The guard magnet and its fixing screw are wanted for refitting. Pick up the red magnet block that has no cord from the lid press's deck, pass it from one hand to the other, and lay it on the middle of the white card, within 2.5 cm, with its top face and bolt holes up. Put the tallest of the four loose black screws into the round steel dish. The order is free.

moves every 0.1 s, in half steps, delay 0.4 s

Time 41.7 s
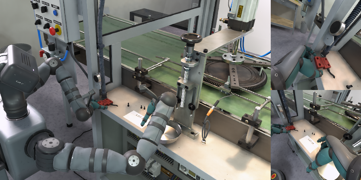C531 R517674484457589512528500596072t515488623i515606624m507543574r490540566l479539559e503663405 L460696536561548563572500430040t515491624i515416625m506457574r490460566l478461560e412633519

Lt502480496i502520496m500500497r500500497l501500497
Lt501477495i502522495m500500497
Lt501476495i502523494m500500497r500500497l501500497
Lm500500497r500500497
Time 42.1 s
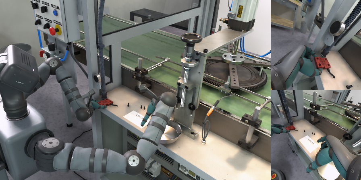C531 R517674484457589512528500596072t515488623i515606624m507543574r490540566l479539559e503663405 L460696537561548563572500430029t515484624i515424625m506457574r490460566l478461560e412633519

Lt502478495m500500497l501499498
Lt502479495i503521495m500500497r500500497l500500498
Lt502481496i503519496m500500497l500500498
Lt501482497i502518497m500500497r500499497l500500498
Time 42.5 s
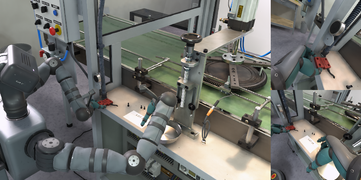C531 R517674484457589512528500596072t515488623i515606624m507543574r490540566l479539559e503663405 L460696537561548563572500430026t515482624i515426625m506456570r490460562l479461556e412633519

Lt501483497i502517496m500500497l500499498
Lt501484497
Lt501485498i502516497m500499498r499499499l500499499
Lt501486498i501515497l500499499
Lr499499499
Lm500499499r500499499l500499499
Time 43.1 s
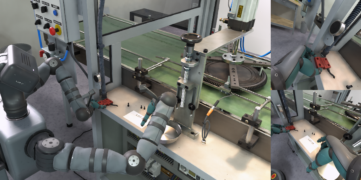C531 R517674484457589512528500596072t515488623i515606624m507543574r490540566l479539559e503663405 L460696537561548563572500430026t515482624i515426625m506456565r491459558l479460552e412633519

hold
Li502514497r500498499
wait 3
Lt501484497i502515497
Rt500503501i500497501
R493498507500496500500t500508502i500488502 L498490496
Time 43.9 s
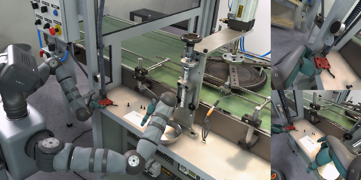C531 R517674484457589512528500596072t515488623i515606624m507543574r490540566l479539559e503663405 L460696537561548563572500430027t515483624i515426625m506455563r490457556l478458551e412633519

R486498516500492500500t500513501i500483502 L497474492502502500500
R483496524500490498500t500512500i500485500 L504462483502510500500i501516497
R481496530500488498500t500510500i500490500 L517460472500518500500t501483497
R480498534500484498500t500504500i500496500 L532470464500524498500
R478498537500484496500t500505500 L542484459502530498500t501484498
R478496537500484496500t500504500i500496500m500500499r500500499 L548492459502534500500
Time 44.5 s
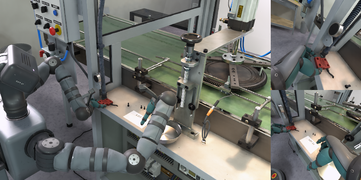C531 R516674486456589511525500597058t515496625i515595626m507543574r490540566l479539559e503663407 L460693536562547563571500430027t515483624i516426625m506455563r490457556l478458551e411632518

R480496536500486498500t500501500i500499500m500501500r500500501 L552494458502534500500t501486498i502515497
R482496534502486498500t500501500i500499500r500500501 L556496460502534498500i502513498
R483498530502486498500t500501500i500502500r500500501 L558494461500534498500t501488498e506514503
R485498528500488496500 L556492464500532500500i501512498e505518508
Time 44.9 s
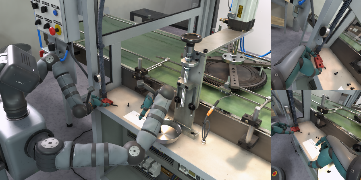C531 R512674493457590506514500599044t515505625i515586626m507543574r490540566l479539559e503661416 L467687528572547551558500418027t515483624i515426625m506455563r490457556l478458551e410627516

R487498528500490496500 L553492468500528500500t501489498e503522512
R491498525500492498500 L549490470500526500500i501511498e503522512
R492498521500492498500 L546490475500522500500i501511498
R492498519502492498500 L538490480498518500500t501488498i501512498
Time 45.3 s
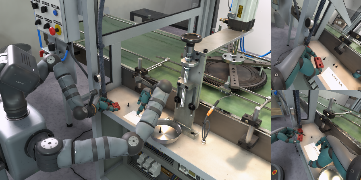C531 R509673501458591502503500600042t515507625i515584626m507544574r490540567l479539559e501659425 L480686518583546531535501406027t515483625i516426626m506455562r490457556l478458551e412627514

R494498517502494498500 L532492482498516500500t501487498i501513497
R493498511500496498500 L521494490500510500500t501486498i501514497
R494498503500498498500
L498498498t501485498
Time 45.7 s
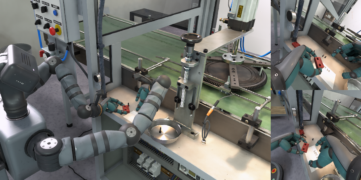C531 R508673506459591498496500600042t515508625i515585625m507544574r490540567l479539559e498656433 L492684511587547515516501401028t515483624i516426626m506455562r490457556l478458551e413631516

hold
hold
R492510499 Lt501486498
R487524495
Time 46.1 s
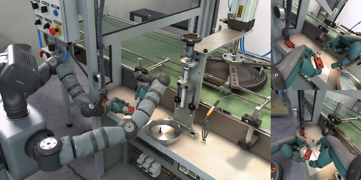C531 R507673509460592497492500600042t515508625i515585625m507544574r490540567l479539559e497654436 L497683508588548508508501400028t515483624i515426625m506455562r490457556l478458551e414631515

R483532494502498500500
R483532496 Lt501487498i502512498
R484526498
R488520497
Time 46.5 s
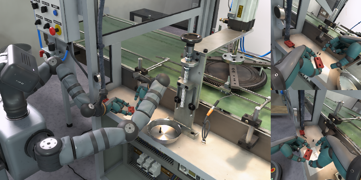C531 R506675509461592497492500600042t515508625i515585625m507544574r490540567l479539559e497655436 L497683508588548508508501400028t515483624i515426625m506455562r490457556l478458551e414631515

R490512497
Lt501486498i501513498
hold
Rt500499500
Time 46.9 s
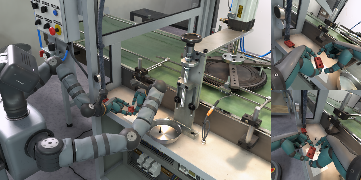C531 R504681508461592498491499600042t515508625i515585625m507544574r490540567l479539559e499662432 L497683508588548508508501400028t515483624i516426625m506455562r490457556l478458551e414631515

Rt500505500i500494500
Rt500510500i500489500 Lt501488498i501512497
Rt500510500i500489500 Lt501489499i501511498
Rt500509500i500495500 Lt501490499
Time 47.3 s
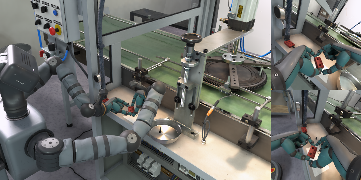C531 R503682508461592498491499600042t515508625i515585625m507544574r490540567l479539559e499663431 L497683508588548508508501400028t515483624i515426626m506455562r490457556l478458551e414631515

Rt500502500i499500500 L498498500t501488498i501512498
Rt500502499i500494499r500500499 Lt501486498i501513498
Rt501510498i501485497m500499497r500500497l500501498
Rt502519496i503477494l501500497
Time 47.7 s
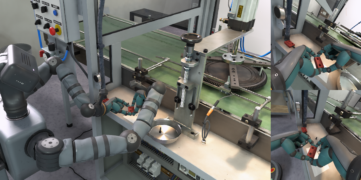C531 R503682508461592498491499600029t515516625i515576626m507544574r490540567l479539559e499663431 L497683508588548508508501400028t514483625i515426625m506455562r490457556l478458551e414631515

Rt502521496i503477495m500500497r500500497 Lt502487498i502512498
Rt502523495i503476494m500500497r500500497l501500497 Lt502488498i502511498
Rt502522495m500500497r500500497 Lt501489498i501510498
Rt502521496i503477495m500500497r500500497l500500498 Lt501490498
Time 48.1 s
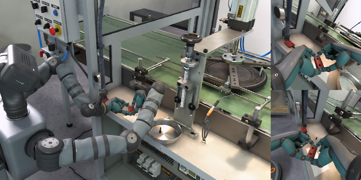C531 R503682508461592498491499600027t515517624i515574625m507544573r490540565l479539558e499663431 L497683508588548508508501400028t514483625i515426625m506455562r490457556l478458551e414631515

Rt502520496i503479495m500500497r500500497l500500498 Lt501489498
Rt502518497i503480496m500500497l500500498 Lt501486498i501512498
Rt501516497i502483496m500500497r500501497l500501498 Lt502483497i502514497
R498502498t501514498i502485497m500500497 Lt502482497
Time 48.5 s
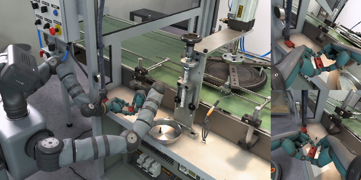C531 R503682508461592498491499600026t515518624i515574625m507543569r490540561l479539555e499663431 L497683508588548508508501400028t515484624i515426625m506455562r490457556l478458551e414631515

Rt500512498i501486497l500501499
Rt500511498i501487497m500501498r499501499l500501499 Lt502484498
Ri501487498
Ri501488498r499501499l500501499
Rt501515498i502484497r500501499 Lt501488498i501510498
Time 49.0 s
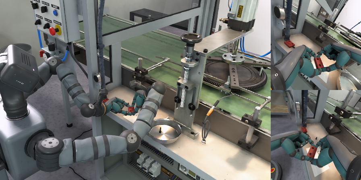C531 R503683508461592498491499600026t515517624i515574625m507544565r491541558l479540552e499663431 L497683508588548508508500400028t515484624i515427625m506455562r490457556l478458551e414631515

Lt500497500i500503500
Rr500502499 Lt500501500i500499500
Rt501514498 Lt500501500i500499500
Lt500502500i500498500
Rt501513498i502485497 Lt500502500i500497500
Rt500512498i501486497 Lt500505500i500493500m500501502r500501502l500501501
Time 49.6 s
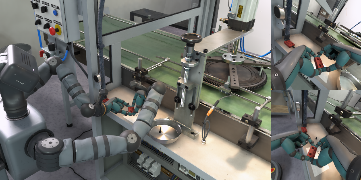C531 R503683508461592498491499600027t515517624i515574625m507545563r490542556l478542551e499663431 L497683508588548508508500400029t514485624i515426625m506455562r490457556l478458551e414631515

Lt501504500i500493500m500502506r500502504l500501504
Lt501502500m500502507r500503505l501502506
Rt501513498 Lt501500500m500501507r500502506
L492498499t500499500m500500506r500500504l500500502
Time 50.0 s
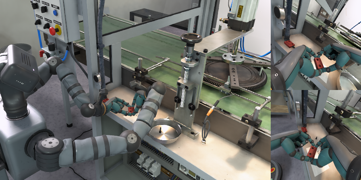C531 R503683508461592497491499600027t515517624i515574625m507545563r490543556l478542551e499663431 L497683508588547508508501400033t514487624i515424625m506455563r490457556l478458551e414631515

L476488499t500499500r500500504l500500502
L456474499r500500502
L436464499m500500501r500500502
L426460500r500500502l500500502
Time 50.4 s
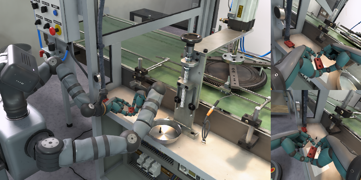C531 R503683508461592498491499600027t514517624i514573625m507545563r490543556l478542551e499663431 L497683508588548508508501400038t515490624i515418625m506457570r490460562l479461556e414631515

L426460502
R498500500500502500500 L432460503l501500501
R504506504498506500500 L440466505
R511512507498508498500 L452474503e453480507
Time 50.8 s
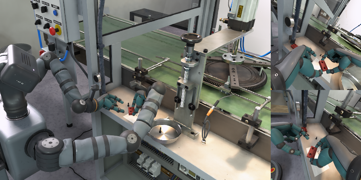C531 R503683508461592498491499600027t515517624i514573625m507545563r490543556l478542551e499663431 L484676508588547508508501400037t515489624i515418625m506457574r490460565l478460558e405624519

R519516506500512498500 L474486501e474488503
R523520504500514500500 L492496499e492498503
R525520503500514500500 Le500502504
R520516502500510500500
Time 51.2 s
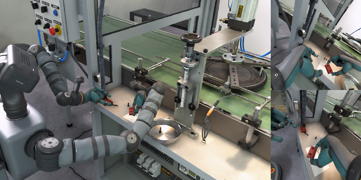C531 R504684509460592498494500600027t515517624i514573625m507545563r490543556l478542551e499663431 L472669509588547508508500400037t515489624i515418625m506457574r490460566l479460559e395620522

R510508499500506500500
hold
hold
R496500498
